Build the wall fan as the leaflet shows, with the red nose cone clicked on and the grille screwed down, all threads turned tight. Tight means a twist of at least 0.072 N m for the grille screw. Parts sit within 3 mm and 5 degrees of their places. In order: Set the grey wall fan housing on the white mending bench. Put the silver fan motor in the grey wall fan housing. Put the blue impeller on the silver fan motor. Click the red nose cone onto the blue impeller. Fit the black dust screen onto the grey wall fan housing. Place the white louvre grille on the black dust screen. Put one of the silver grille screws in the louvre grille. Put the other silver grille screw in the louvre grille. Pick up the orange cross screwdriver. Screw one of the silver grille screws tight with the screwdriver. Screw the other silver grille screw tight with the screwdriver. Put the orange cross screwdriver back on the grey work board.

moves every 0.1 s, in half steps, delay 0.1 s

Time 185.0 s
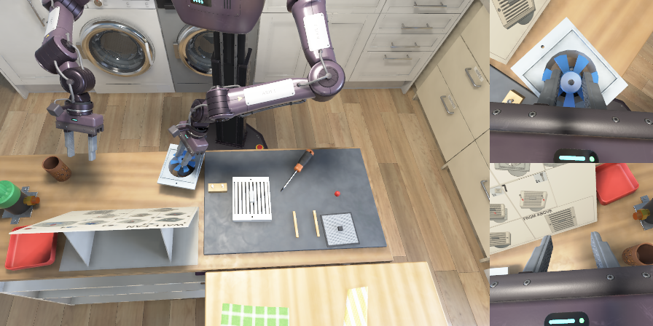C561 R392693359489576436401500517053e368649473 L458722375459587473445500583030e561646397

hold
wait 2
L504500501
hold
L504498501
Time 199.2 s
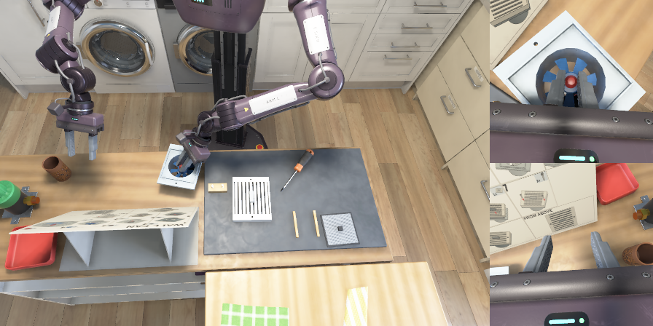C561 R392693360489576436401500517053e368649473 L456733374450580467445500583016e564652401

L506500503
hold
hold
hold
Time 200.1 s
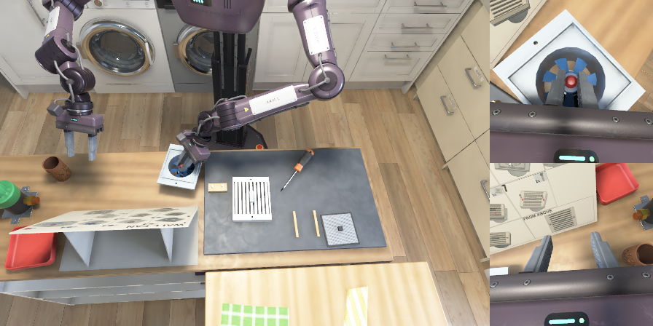C561 R392693359489576436401500517053e368649473 L456733374450580467445500584016e564652401

hold
hold
L503496500
L503478500
L506456500
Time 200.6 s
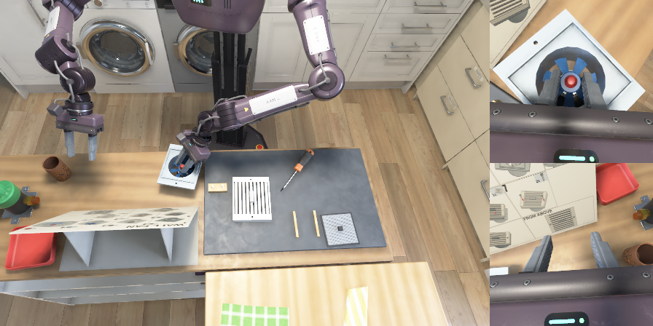C561 R392693359489576436401500517053e368649473 L456733374450580467445500584030e564652401

L517440497500496500500
L534436491500492500500
L563446480499486501500
L588460471499480501500
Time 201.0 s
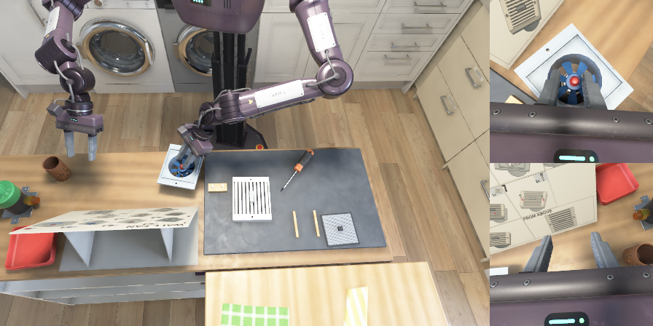C561 R392693359489576436401500517053e368649473 L461720372451580465441500581030e573645402

L599474465499476501500
L602484465499476501500
L601492466499476501500
L602494465499476501500
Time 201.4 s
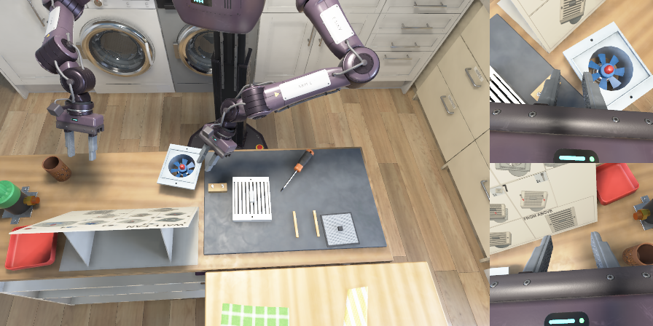C561 R392693359489576436401500517053e368649473 L483715365458579456428500569030e589639409

L602496465499476501500
L602498465499476501500
L604500466499476501500e542468534
L602500467497476500500
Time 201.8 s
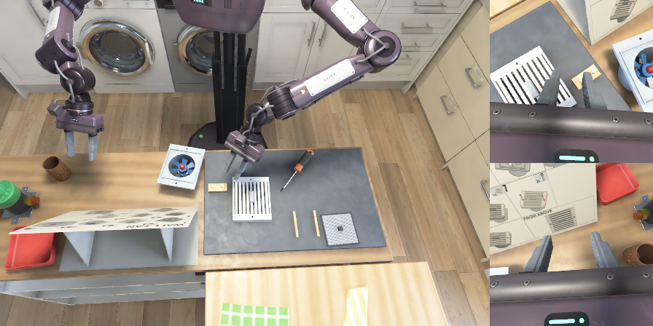C561 R392693359489576436401500517053e368649473 L503714358465578449418500557030e598635416

L604500469497476500500
L605502470499476501500
L605504470499476501500
L604506472499476499500
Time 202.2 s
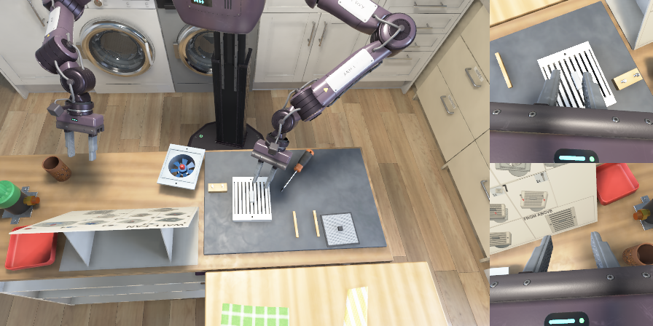C561 R392693359489576436401500517053e368649473 L529714349475577441408499538030e608627427

L603508473499476499500
L604510474497476500500
L605510476497476500500
L603510476497476500500
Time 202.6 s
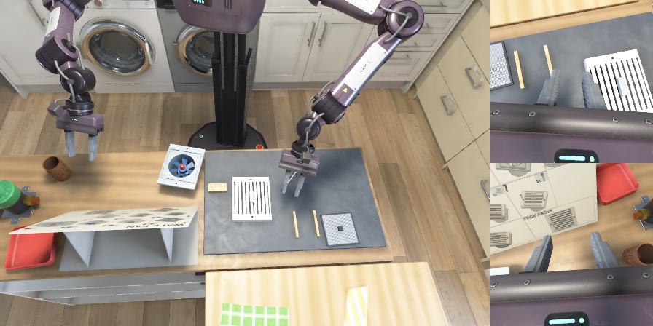C561 R392693359489576436401500517053e368649473 L552717343487576437402500521030e611624433

L601512477497476500500
L598514477499476501500
L593518478499478501500
L587522481499480499500
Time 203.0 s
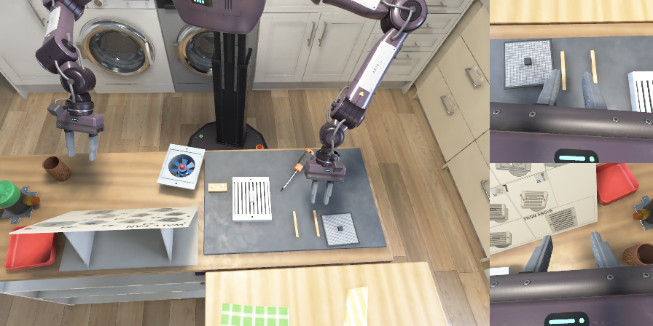C561 R392693359489576436401500517053e368649473 L575720338498576435400499502030e612623435

L573528484499482499500
L558532488499486499500
L535532495499492499500
L516524498e490512482
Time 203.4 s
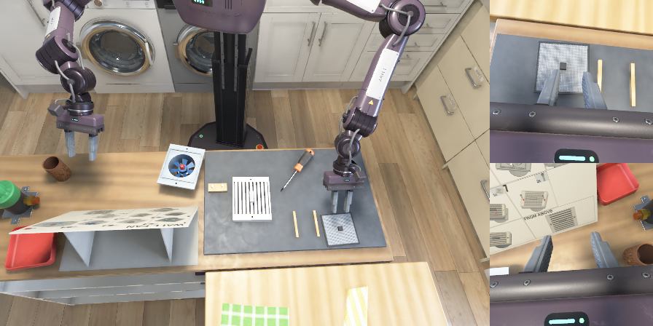C561 R393693359489576436401500517053e368649473 L589726334506575434400500491030e611625434

L503514503500498500500
hold
hold
hold
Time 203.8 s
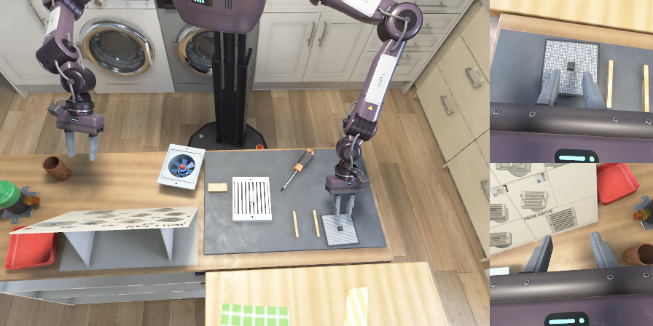C561 R393693359489576436401500517053e368649473 L591730334507575434401500489030e610626432

hold
hold
L497498503
hold
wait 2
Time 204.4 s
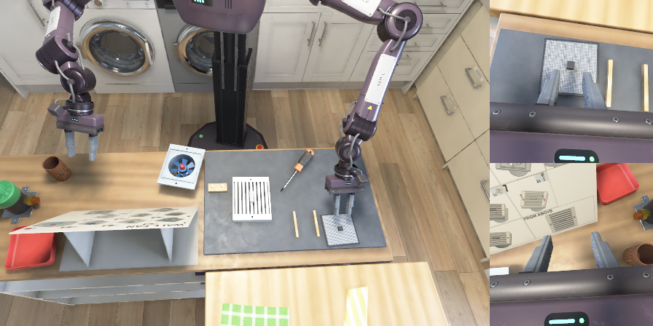C561 R392693359489576436401500517053e368649473 L591730334507575434401500489030e610626432

L498508493
L500520483
L501528476
L503530473
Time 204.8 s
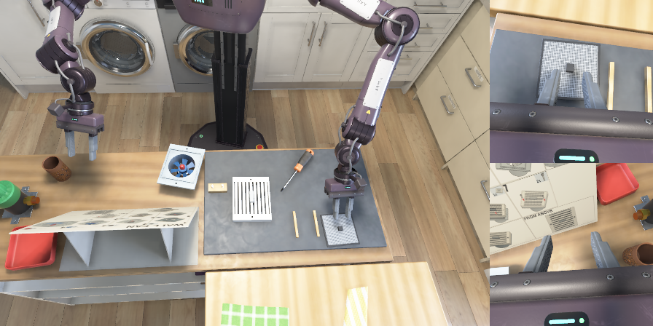C561 R392693359489576436401500517053e368649473 L591733331507575434401500489030e609628430

L502528474
L501524479
L501518484
L503512489
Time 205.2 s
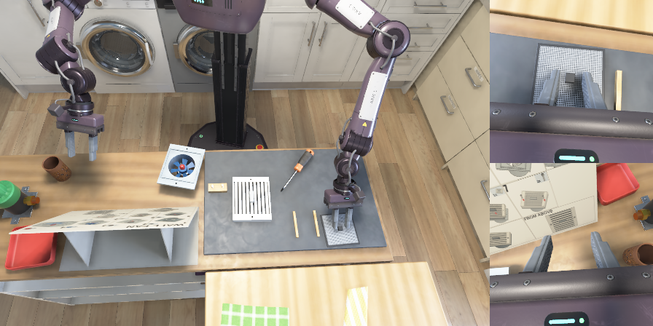C561 R393693359489576436401500517053e368649473 L592740325507575434401500489030e604635424

L500504494
hold
L500498503
L500498503
L500498503500500500470
hold
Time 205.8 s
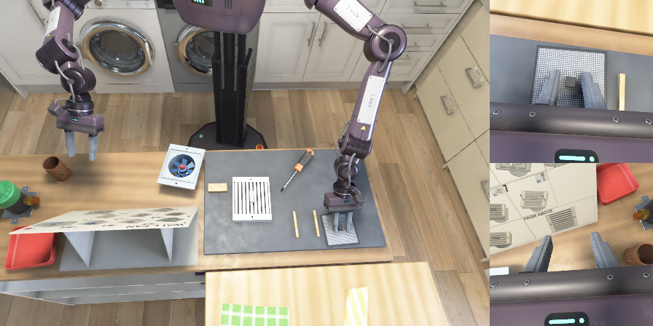C561 R392693359489576436401500517053e368649473 L592741324507575434401500489030e603636423

hold
hold
hold
hold
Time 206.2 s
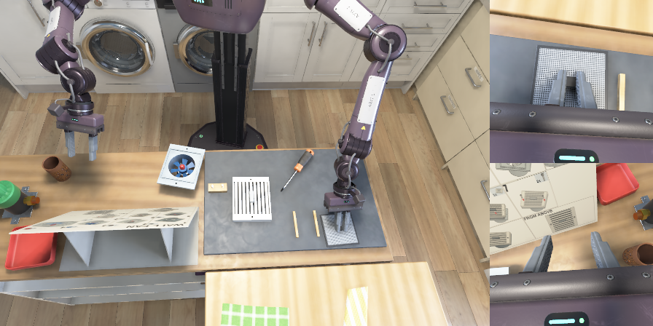C561 R392693359489576436401500517053e368649473 L592741324507575434401500489013e603636423

L499494501
L497476503
L493452504500502500500
L473432511500510500500
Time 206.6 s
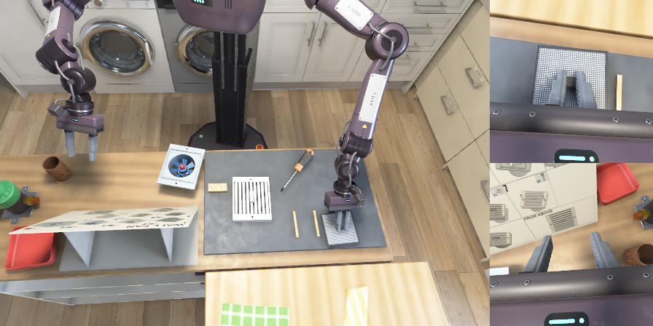C561 R393693359489576436401500517053e368649473 L591736324506575434401500490013e605633425

L451424520500520500500
L427430527500530500500
L409444532500538500500
L399458537500540500500
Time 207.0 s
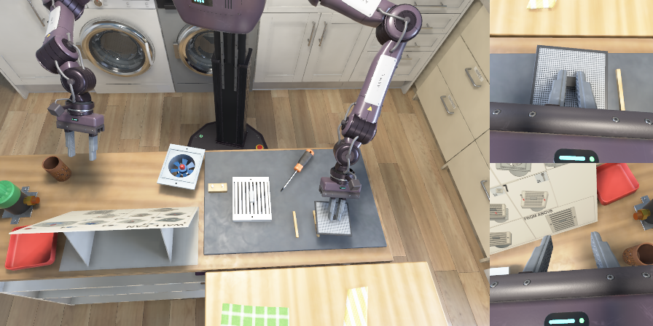C561 R393693359489576436401500517053e368649473 L576721329493575434401500511013e610625431

L396470540500542500500
L394474540499544501500
L394478540499544501500
L394482543500544500500
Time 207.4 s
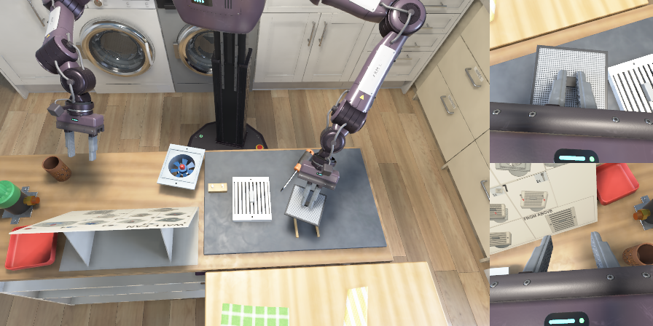C561 R392693359489576436401500517053e368649473 L553716337472575440410500543013e611624432

L392482544500544500500
L394484543500542500500e487506473
L394486543500542500500e482506467
L395488544500544500500
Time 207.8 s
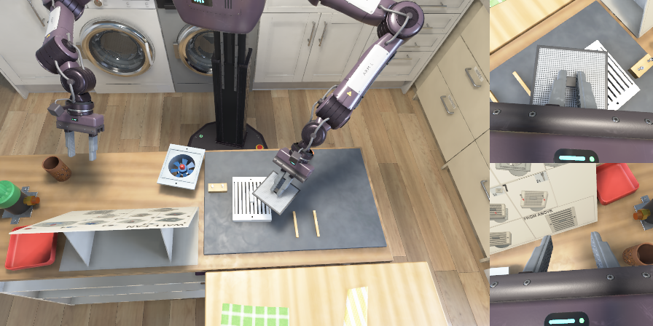C561 R392693359489576436401500517053e368649473 L529712346454575452428500570013e608625427

L395490547501544501500
L394490545501544501500
L397492545500544500500
L398494547500544500500
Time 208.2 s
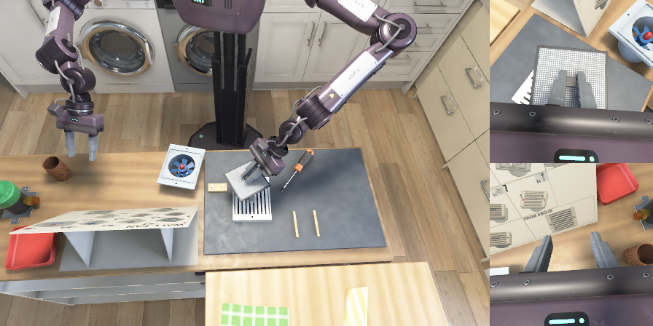C561 R392693359489576436401500517053e368649473 L505711356440575471456500590013e602629419

L398496547500544500500
L399496545500542500500
L404500547500540500500
L408504545500540500500e431510445
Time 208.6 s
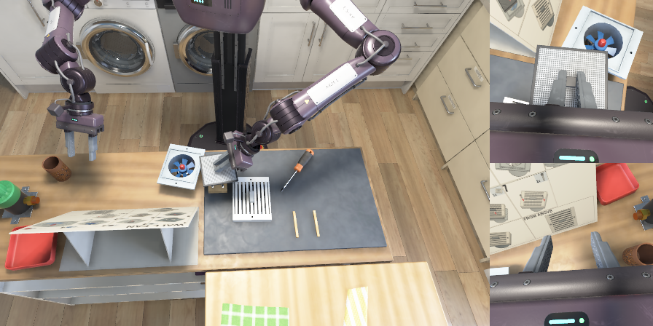C561 R392693359489576436401500517053e368649473 L483711366434575492488500599013e590633407

L415510541500538500500
L426516535500532500500
L440524531500526500500
L462526519499518501500
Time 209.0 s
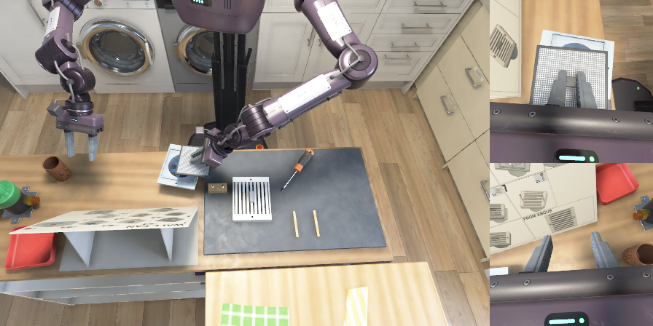C561 R392693359489576436401500517053e368649473 L467714373434575508511499599013e578635400

L485524510499508501500
L499514504
L503504503500500500500
hold
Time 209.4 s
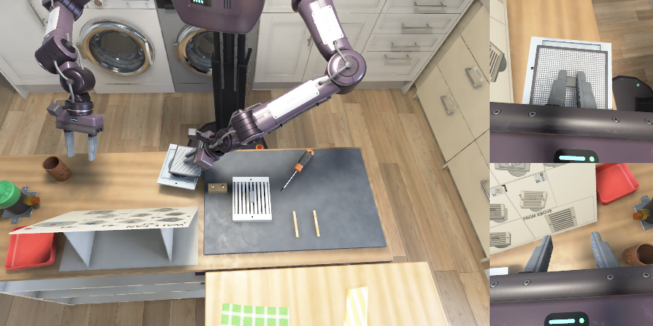C561 R392693359489576436401500517053e368649473 L463718374435575511517500599013e572638397

hold
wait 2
L504498501
hold
L504500501
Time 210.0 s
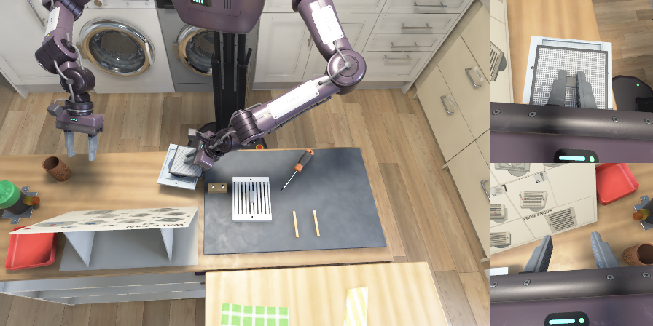C561 R392693359489576436401500517053e368649473 L464718374435575511517500599013e572637397

hold
hold
hold
L487508505
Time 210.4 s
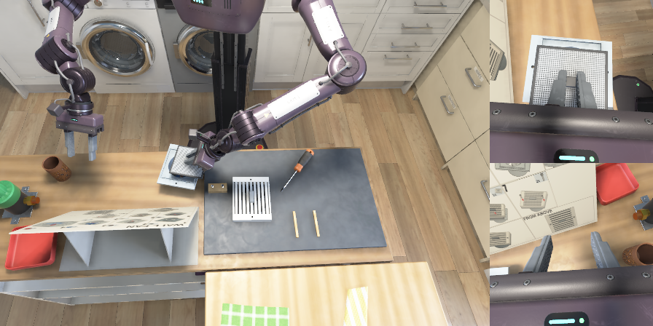C561 R392693359489576436401500517053e368649473 L464719374435575511517500599013e572637397

L473518508
L468522508499498499500
L472522506
L482520508
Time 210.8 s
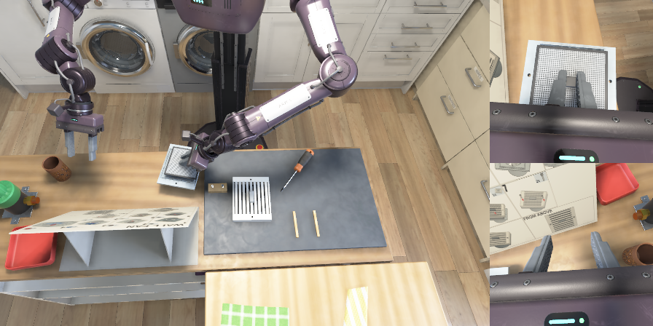C561 R392693359489576436401500517053e368649473 L458723375435575511516500599013e567640396

L493518504
L499514501
L501512501
hold
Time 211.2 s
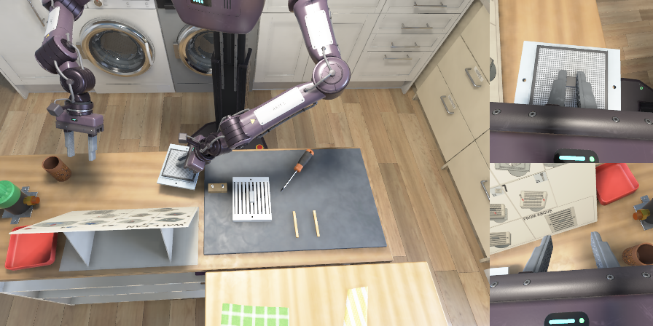C561 R392693359489576436401500517053e368649473 L456727375435576510516500599013e564642396

hold
hold
L503504503
L503502503
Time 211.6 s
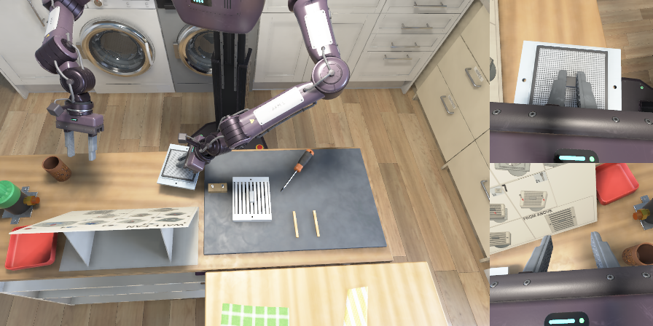C561 R392693359489576436401500517053e368649473 L456727375436576510516500599013e563643396

L503496503
L504488504500500503500
hold
L503492503
hold
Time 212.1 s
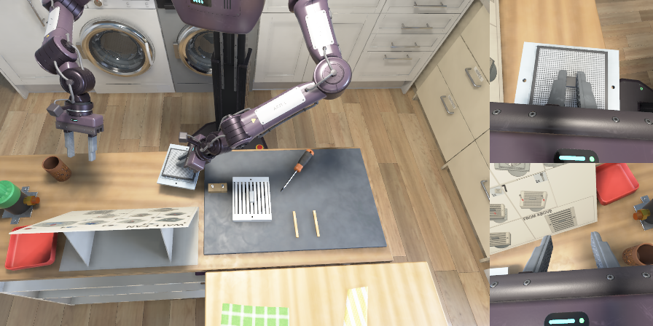C561 R392693359489576436401500517053e368649473 L456726376435575510516500599013e565642396

hold
L503504500
L501508501
L501510501499500501500
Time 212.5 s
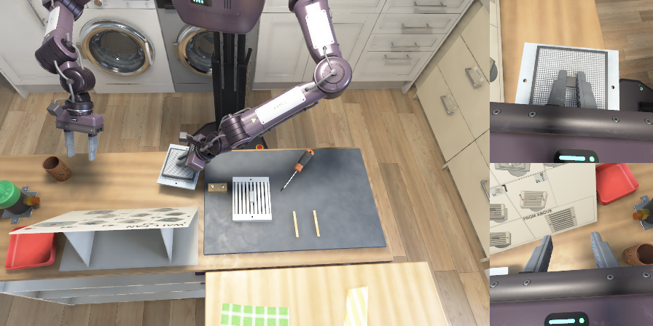C561 R392693359489576436401500517053e368649473 L456726375435575510516500599013e564643396

L501508501
L501506501
hold
hold
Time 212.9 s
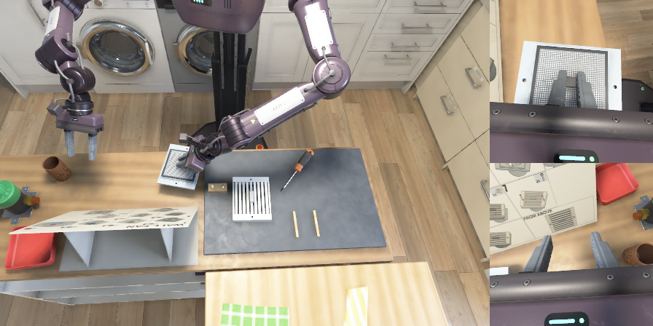C561 R392693360489576436401500517053e368649473 L456727375435575510516501599013e564643396

hold
L501494501500498503500
L502486504
L502486504
